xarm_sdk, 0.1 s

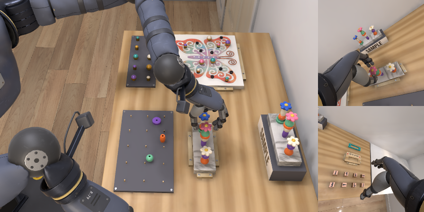R 587 -185 244, 0 0 -100, 100 0 0, 96, tips 15 -12 123, 21 106 124, 4 106 125, -13 107 122, -28 104 102. L 627 233 103, 0 -1 -100, -86 -51 0, 37, tips 15 -21 125, 24 -72 125, 6 -73 126, -10 -40 66, -22 -39 59. Camera 782 -426 890, -28 62 -73, 91 41 0
right.set_servo_cartesian([587.0, -185.2, 243.7, -180.0, 0.0, 90.0])
right.set_gripper_position(850)
right.move_thumb(15.0, -12.0, 123.1)
right.move_index(21.1, 105.6, 124.2)
right.move_middle(4.0, 106.3, 125.3)
right.move_ring(-12.5, 106.7, 121.6)
right.move_little(-28.2, 104.4, 102.2)
left.set_servo_cartesian([626.8, 233.4, 103.4, 179.9, -0.6, -59.3])
left.set_gripper_position(326)
left.move_thumb(15.0, -20.8, 124.6)
left.move_index(23.5, -72.4, 125.4)
left.move_middle(6.0, -72.9, 125.8)
left.move_ring(-10.1, -39.9, 65.7)
left.move_little(-21.7, -39.2, 59.2)

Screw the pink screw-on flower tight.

right.set_servo_cartesian([587.5, -185.3, 243.1, -180.0, 0.0, 90.0])
left.set_servo_cartesian([627.5, 232.7, 103.4, 180.1, -0.1, -30.5])
left.set_gripper_position(316)
left.move_thumb(14.9, -22.4, 124.6)
left.move_index(23.5, -70.8, 125.4)
left.move_middle(6.0, -71.5, 125.8)
left.move_ring(-10.1, -40.0, 66.0)
left.move_little(-21.4, -39.2, 59.2)
